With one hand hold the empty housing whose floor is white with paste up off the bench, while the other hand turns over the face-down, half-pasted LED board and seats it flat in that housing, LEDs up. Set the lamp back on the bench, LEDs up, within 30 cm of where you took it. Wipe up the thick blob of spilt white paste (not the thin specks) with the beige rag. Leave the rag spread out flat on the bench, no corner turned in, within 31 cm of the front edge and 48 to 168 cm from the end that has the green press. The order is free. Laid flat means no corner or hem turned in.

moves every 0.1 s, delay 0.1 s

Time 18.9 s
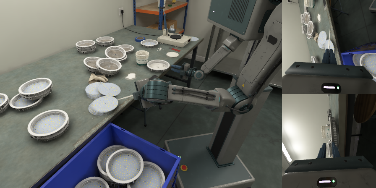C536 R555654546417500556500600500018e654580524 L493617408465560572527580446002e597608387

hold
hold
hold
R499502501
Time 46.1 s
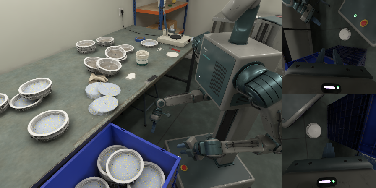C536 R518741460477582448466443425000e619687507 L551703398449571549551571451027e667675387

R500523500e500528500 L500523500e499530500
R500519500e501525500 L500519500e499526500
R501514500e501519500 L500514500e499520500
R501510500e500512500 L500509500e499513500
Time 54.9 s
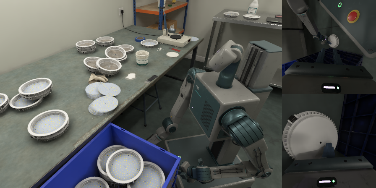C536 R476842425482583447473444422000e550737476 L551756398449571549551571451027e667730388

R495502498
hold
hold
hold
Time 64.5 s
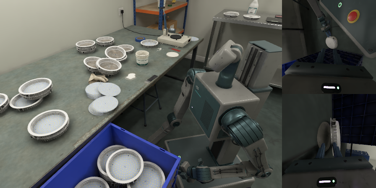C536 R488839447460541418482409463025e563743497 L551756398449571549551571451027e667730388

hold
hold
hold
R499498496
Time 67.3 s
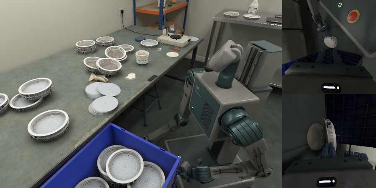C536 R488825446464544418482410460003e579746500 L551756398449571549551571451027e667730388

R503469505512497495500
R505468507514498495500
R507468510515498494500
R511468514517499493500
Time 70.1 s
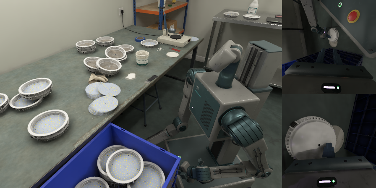C536 R489840441483585450472447420000e573745486 L551756398449571549551571451027e667730388

R499505498
R497503496
R494501492
R491502488
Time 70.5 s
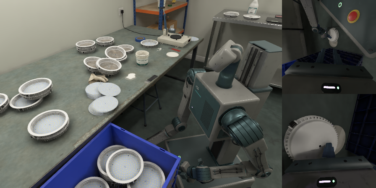C536 R489842441482585450472447420000e571745486 L551756398449571549551571451027e667730388

R488502485
R487502483
R487502482
R486502481
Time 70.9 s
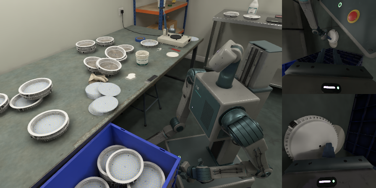C536 R485842437482585450472447420000e566743483 L551756398449571549551571451027e667730388

R486502481
R487502482
R487502482
R488502482
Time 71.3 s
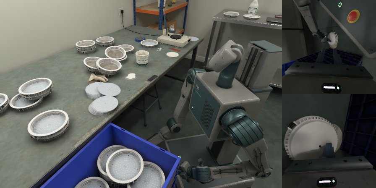C536 R480842431482585450472447420000e559741479 L551756398449571549551571451027e667730388

R487502482
R488502484
R491502487
R494502491
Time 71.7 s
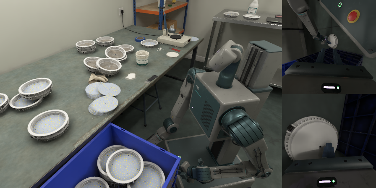C536 R476842425483585450473447420000e550737475 L551756398449571549551571451027e667730388

R497502494
hold
hold
hold
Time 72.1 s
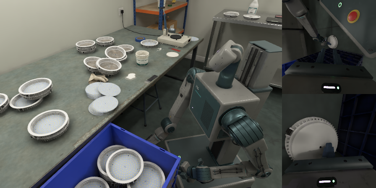C536 R474842424483585450472447420000e548736474 L551756398449571549551571451027e667730388

R501499499500500500526
R502495501
R504490506
R507486513502501499500
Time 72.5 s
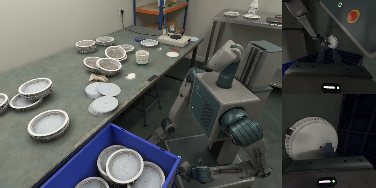C536 R475842424483585450472447420000e549736474 L551756398449571549551571451027e667730388

R512487525505502499500
R517492535507504497500
R521498544510505496500
R523502549511505495500
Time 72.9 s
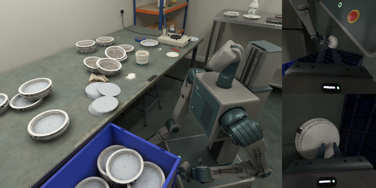C536 R478838430483587454470451418026e559741477 L551756398449571549551571451027e667730388

R525504551512505495500
R525505551513506495500
R523506547512506495500
R519509541510505496500
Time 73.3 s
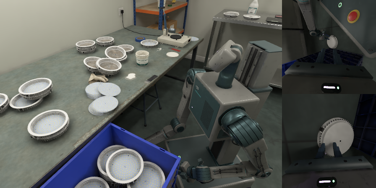C536 R485839445486593466463463415026e569744483 L551756398449571549551571451027e667730388

R514513528507503497500
R509517516505502498500
R503518506
R500518501
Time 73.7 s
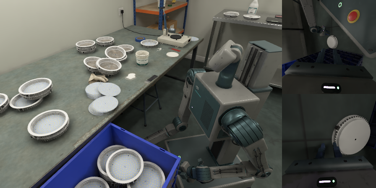C536 R490844456488596476458473413026e572745487 L551756398449571549551571451027e667730388

R498514497
R497510495
R496505493
R497502492
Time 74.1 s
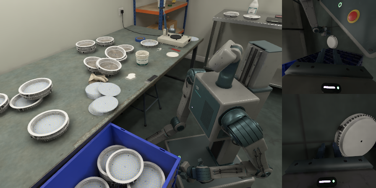C536 R490849456488597477457474413026e569744486 L551756398449571549551571451027e667730388

R497500493
R497498493
R497497495499500500500
R498496497498499501500
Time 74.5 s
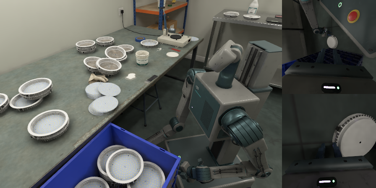C536 R489849454488597477457474413026e566744484 L551756398449571549551571451027e667730388

R498493497495499502500
R498491497492498504500
R497489496490498506500
R497490496488498507500
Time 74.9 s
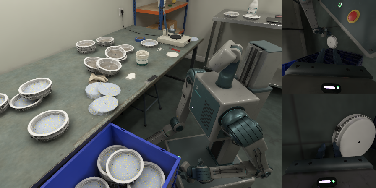C536 R489848453488596474458471414024e568744485 L551756398449571549551571451027e667730388

R497490496486498507500
R497491496485498507500
R496491495486498507500
R496492495487498506500
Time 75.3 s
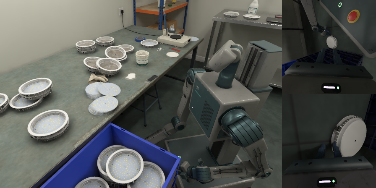C536 R488846453482590461463457418024e571745489 L551756398449571549551571451027e667730388

R497493496489498505500
R497495496491499504500
hold
R498497497
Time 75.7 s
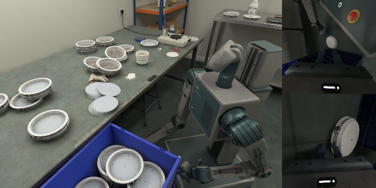C536 R488844452479584450467445423024e572745493 L551756398449571549551571451027e667730388

hold
hold
hold
R498497497498499501500
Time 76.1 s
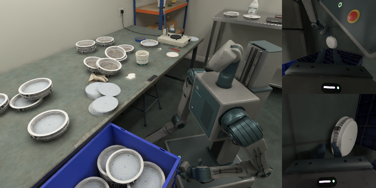C536 R488844452478582448468443424024e572745493 L551756398449571549551571451027e667730388

R498496497496499502500
R497495496493498503500
R497493495490498504500
R496491494488497505500
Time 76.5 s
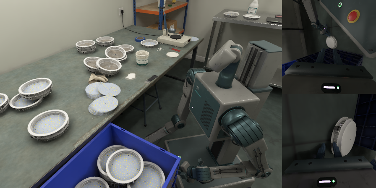C536 R487843452477580445469441426025e572745494 L551756398449571549551571451027e667730388

R496490493487498506500
R496489492486499506500
R496490492486500506500
R496489492486501506500
